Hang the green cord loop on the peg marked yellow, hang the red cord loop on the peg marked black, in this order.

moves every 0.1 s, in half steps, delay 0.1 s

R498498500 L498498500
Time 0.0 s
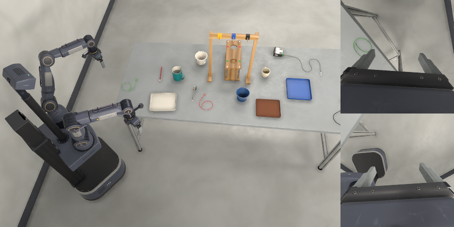C558 R402893475500600500570500428110e327829453 L323902626500600500430500572110e256837586

B501496496
L498500498 B502487486
B504474472
R501502494 B505461458
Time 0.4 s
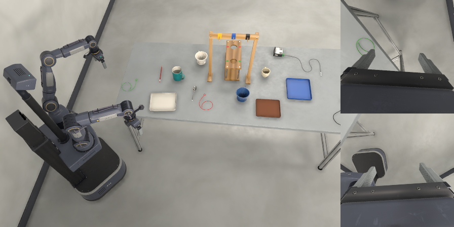C558 R403893472500600500569500427110e329829450 L326902625500600500431500573110e259837585

B506451448
B506443440
B507438435
B507437433
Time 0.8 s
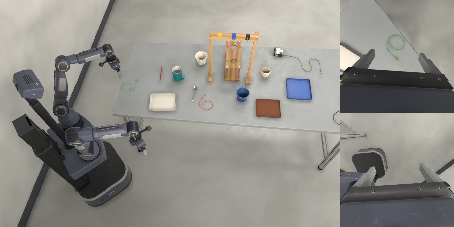C558 R414893432500600500555500417110e336829428 L365902596500600500445500583110e287837571

B506439434
B506444440
B506451447
B505461458
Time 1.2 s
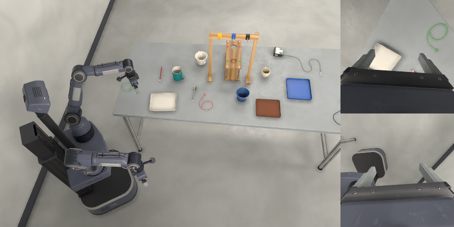C558 R418893387500600500539500408110e340829397 L400901557500600500462500592110e320837547

B503473471
B502486486
hold
hold
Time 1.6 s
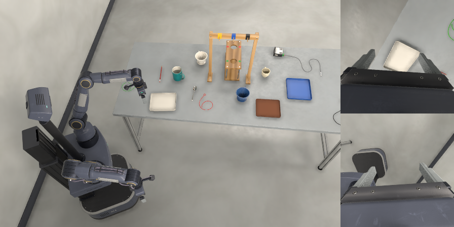C558 R417893370500600500532500405110e340829383 L411901541500600500468500595110e333837533

hold
hold
hold
hold
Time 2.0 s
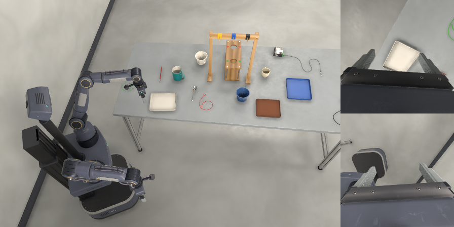C558 R418893370500600500532500405110e340829383 L411902541500600500468500595110e333837533

L490496517500510500460
L482494536500520500460
L475492556500530500460
L472492564500536500500
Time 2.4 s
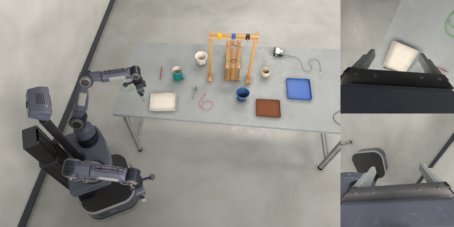C558 R418893371500600500532500405110e340829383 L409901546500600500478500597110e332837535

L470492568500538500500
L470492568500538500460
L470492568500538500460
L470494568500538500460
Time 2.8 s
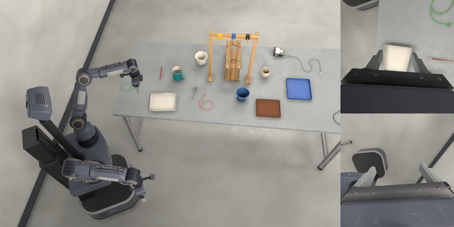C558 R417893371500600500532500405110e340829383 L404900559500600500502500600070e328838540

L470496566500538500460
L470498568500538500460
L470500568502540500466
L472502564502540498500
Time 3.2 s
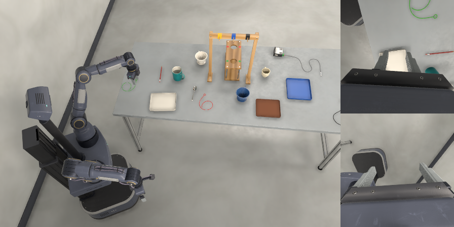C558 R417893371500600500532500405110e340829383 L397899575499600500534501594036e325839545

L472504562500538500500
L472506562500538500500
L473512558500538500500
L475514556502540500500
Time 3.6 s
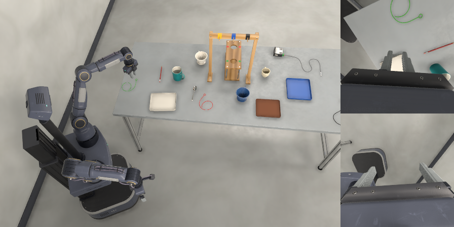C558 R418893371500600500532500405110e340829383 L392900588500600500559500581024e324841549

L477520553502540500500
L478522551500538500500
L480526547500538500500
L479530543500538500500
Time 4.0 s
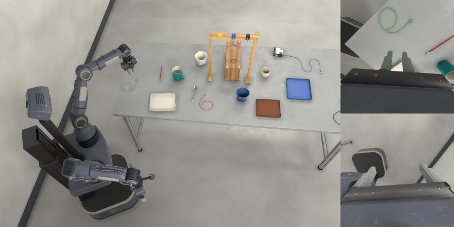C558 R417893371500600500532500405110e340829383 L387905600500600500579500561024e323844554

L481536541500540500500
L482540536500540500500
L486546532500538498500
L487550528502538498500
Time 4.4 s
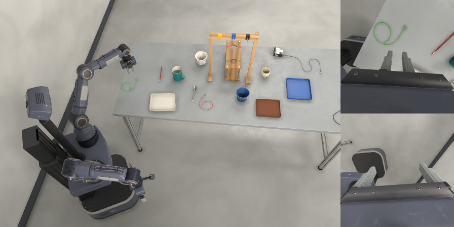C558 R417893371500600500532500405110e340829383 L384912607499600499592501538024e323848559

L489558522502538500500
L490562517500538500500
L493558511500534500500
L495554507500528500500
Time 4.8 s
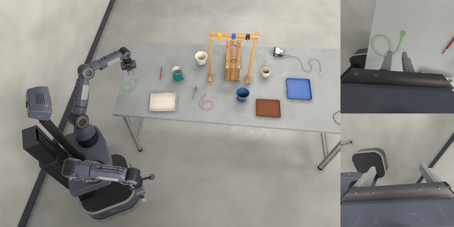C558 R417893371500600500532500405110e340829383 L382926613500600500600500507024e323852563

L498542502502520500500
L498530500502516500500
L498514498
L498504498
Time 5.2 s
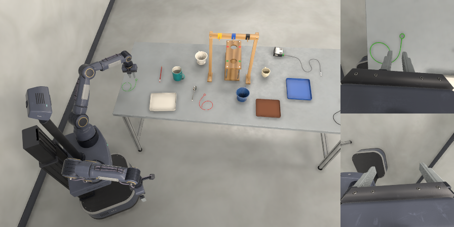C558 R417893371500600500532500405110e340829383 L382934614500600500600500494024e323855566

L498500500500500498500
hold
hold
hold
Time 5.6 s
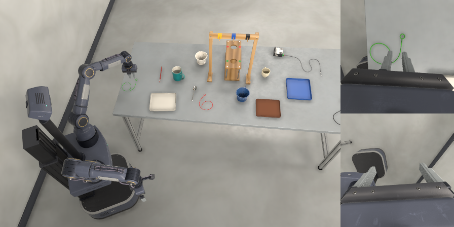C558 R417893371500600500532500405110e340829383 L382935614500600500600500493024e323855566

hold
L500496498
hold
L500496498
hold
L498498498
hold
L502508502
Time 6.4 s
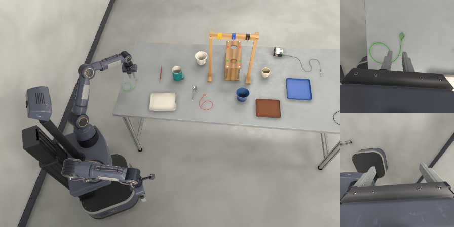C558 R417893371500600500532500405110e340829383 L382934613500600500600500493024e323855566

L509528507
L513546510
L511556511
L509554507500502500500
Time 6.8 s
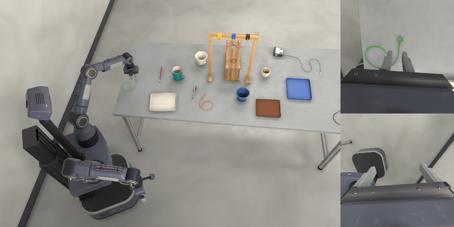C558 R417893371500600500532500405110e340829383 L384941615500600500600500493024e325858568

L504546503
L502532502500500500500
L498524500
L498518500
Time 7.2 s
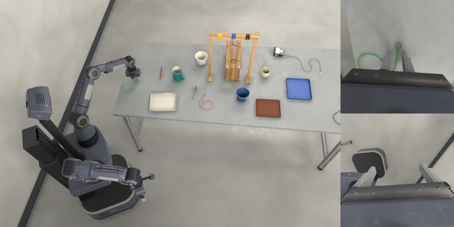C558 R417893371500600500532500405110e340829383 L385951616500600500600500492024e328863570

L498510500
hold
hold
L498506500500500500476
hold
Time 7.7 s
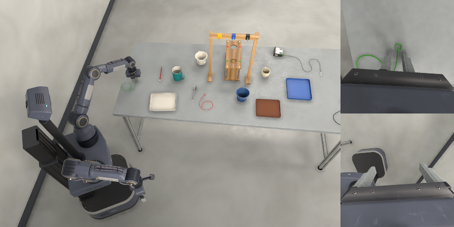C558 R417893371500600500532500405110e340829383 L385952616500600500600500492024e328864571

hold
hold
hold
hold
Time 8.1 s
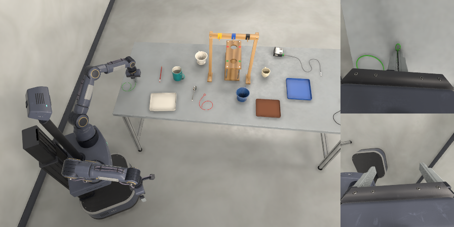C558 R417893371500600500532500405110e340829383 L385952616500600500600500492002e328864571

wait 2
L500484498504502498500
L500458498505506493500
L502422498511510489500
L503400496514512486500
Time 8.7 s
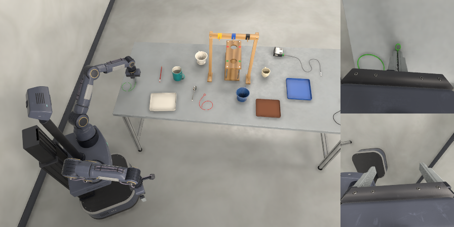C558 R418893371500600500532500405110e340829383 L385950616501600501600499491002e327861569

L504392487516514486500
L506392483516514486500
L507394479516514486500
L507396475518514486500
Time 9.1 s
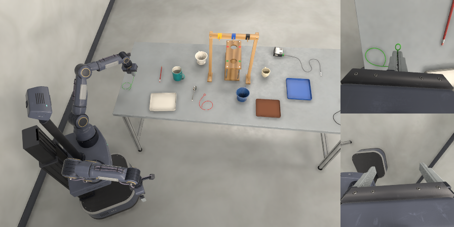C558 R417893371500600500532500405110e340829383 L386927614513598513597490480002e318848562

L508396469520514485500
L510398465521514487500
L511398460521514487500
L512400454520514485500
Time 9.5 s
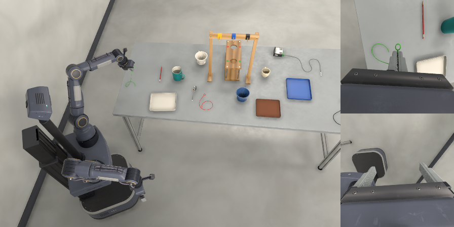C558 R417893371500600500532500405110e340829383 L388905608525594525593484468002e308838552

L512404450522514485500
L513408446525514487500
L513414440525514489500
L514416438525514487500
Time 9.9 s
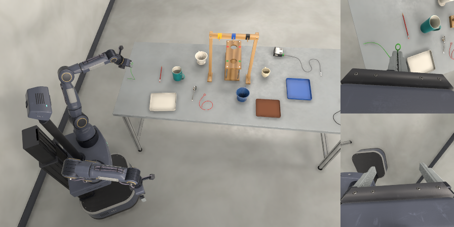C558 R417893371500600500532500405110e340829383 L391887599536586535588480457002e299832542

L516416432527514487500
L517422429529514488500
L519424425531514488500
L518428423531514488500
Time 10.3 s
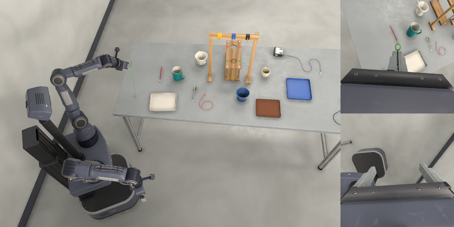C558 R417893371500600500532500405110e340829383 L394869585548575547581482445002e291829535

L518434421531512488500
L520438421531510488500
L520444421533510488500
L520450423533510490500
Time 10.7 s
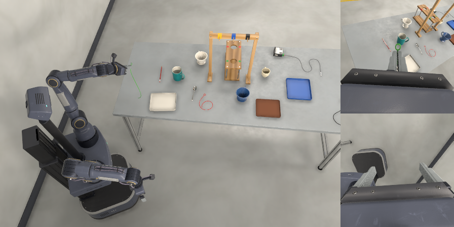C558 R417893371500600500532500405110e340829383 L400852566560556558574491433002e287829532

L521456427533508490500
L521462429533508490500
L518470437531506492500
L514478452525504493500
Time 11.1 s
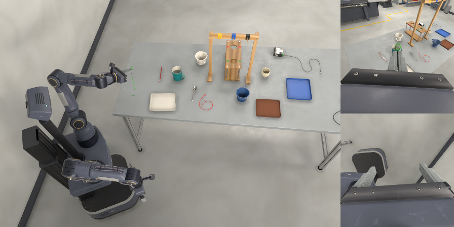C558 R418893371500600500532500405110e340829383 L404843550567535565569503427002e290829534

L512484464519504494500
L507488475514502496500
L502494488508502497500
hold
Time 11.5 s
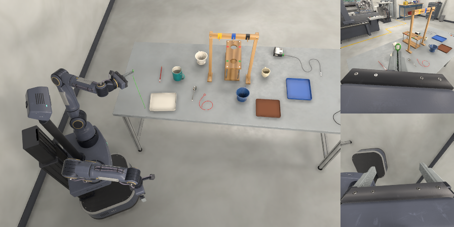C558 R418893371500600500532500405110e340829383 L407839542570523567567511427002e295829535

hold
hold
L496498501
hold
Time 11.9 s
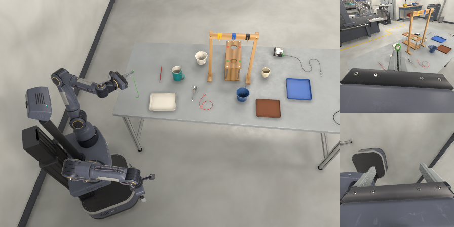C558 R418893371500600500532500405110e340829383 L408839541571521567567512426002e295829535

L496498501
L494500501
hold
hold
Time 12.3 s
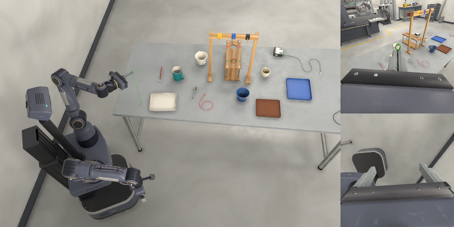C558 R418893371500600500532500405110e340829383 L407839541571521567567512426002e295829535

hold
hold
hold
hold
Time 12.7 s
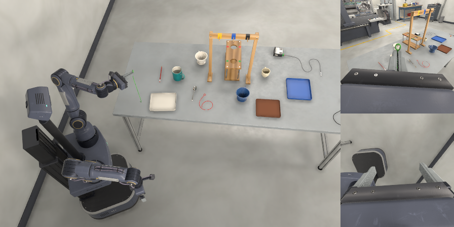C558 R418893371500600500532500405110e340829383 L407839541571521567567512426002e295829535

hold
hold
hold
hold
